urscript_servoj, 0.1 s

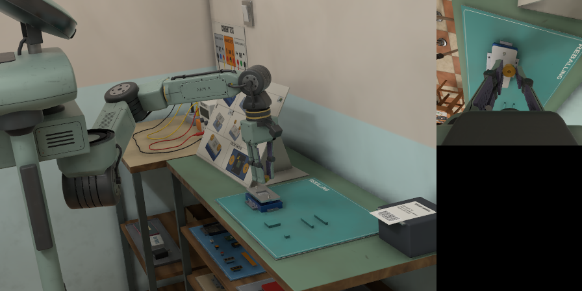R joints -71 105 79 108 -108 -95 -143, 671 112 79, 1 0 -100, 97 23 0, 24. Torso joints 582. Camera 111 -1446 638, 26 92 -27, 95 -30 -11
servoj([-1.2334, 1.8290, 1.3759, 1.8854, -1.8780, -1.6630, -2.4906])
rq_move(203)
set_torso([0.582])

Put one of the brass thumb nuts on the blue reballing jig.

servoj([-1.2851, 1.8355, 1.3843, 1.9117, -1.8818, -1.6538, -2.6278])
rq_move(211)
